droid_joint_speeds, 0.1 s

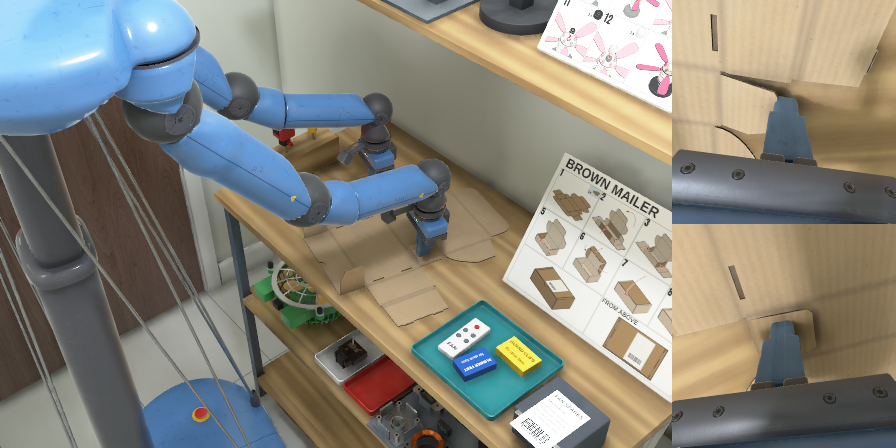R joints -9 31 47 8 -76 11, 597 -106 19, 1 14 -99, 8 99 14, 0. L joints -10 35 42 -2 -77 7, 611 128 28, 1 4 -100, 6 100 4, 0. Torso joints 769. Base. Camera -146 -1256 1282, 32 69 -65, 89 -46 -5

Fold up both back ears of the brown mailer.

[0.00, 0.02, -0.03, 0.00, 0.02, -0.01, 1.00, -0.09, -0.02, 0.25, 0.08, -0.23, 0.11, 1.00, 0.000, 0.000, 0.000, 0.00]
